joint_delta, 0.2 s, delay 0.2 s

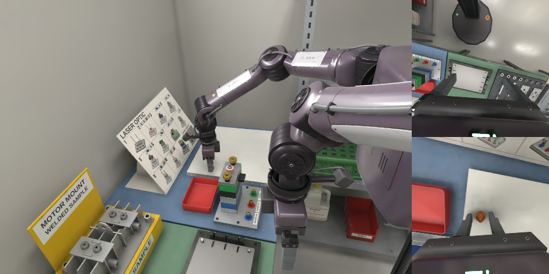R joints 82 43 -120 56 -57 14 -77, 551 -414 19, 0 0 -100, 9 -100 0, 38. L joints 151 34 -129 139 -54 32 -172, 323 131 303, 0 0 -100, 0 100 0, 110. Torso joints 826. Base. Camera 387 491 782, 15 -82 -56, -99 -12 -9

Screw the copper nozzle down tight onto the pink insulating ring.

R500501500502500499501462 B500500500
